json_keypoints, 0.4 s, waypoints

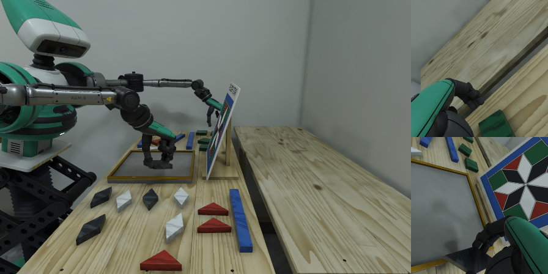R 511 -210 877, -1 -1 -100, 67 75 -1, 33, tips 15 22 124, 23 70 125, 7 70 125, -10 43 56, -22 42 51. L 705 362 856, 0 -1 -100, -99 14 0, 60, tips 15 -9 124, 24 -84 125, 6 -84 125, -10 -40 66, -21 -39 59. Base. Camera 652 -926 1155, -1 96 -27, 100 1 0
{"right": {"points": [511.5, -209.1, 997.4, 492.8, -229.4, 877.7, 528.2, -189.9, 877.2], "thumb": [15.1, 22.3, 124.1], "index": [23.4, 70.3, 125.4], "middle": [6.7, 70.4, 124.8], "ring": [-10.2, 42.6, 55.7], "little": [-21.9, 41.8, 50.5]}, "left": {"points": [705.4, 363.1, 976.0, 665.5, 368.0, 856.1, 744.6, 356.6, 856.0], "thumb": [15.2, -9.3, 124.4], "index": [23.7, -84.0, 125.4], "middle": [5.8, -84.4, 125.4], "ring": [-9.9, -40.0, 65.9], "little": [-21.0, -39.4, 59.1]}, "base": [0.0, 0.0, 0.000]}

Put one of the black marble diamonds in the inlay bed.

{"right": {"points": [525.4, -97.5, 994.1, 519.7, -115.5, 874.1, 529.3, -78.7, 874.2], "thumb": [16.2, 36.4, 121.1], "index": [22.8, 62.9, 123.3], "middle": [5.6, 64.8, 123.4], "ring": [-10.6, 42.1, 56.4], "little": [-21.5, 41.8, 50.5]}, "left": {"points": [705.4, 363.3, 976.1, 665.5, 368.1, 856.2, 744.7, 356.6, 856.1], "thumb": [15.4, -9.6, 124.4], "index": [23.7, -83.8, 125.4], "middle": [5.8, -84.8, 125.4], "ring": [-10.5, -40.0, 66.0], "little": [-20.6, -39.5, 59.1]}}
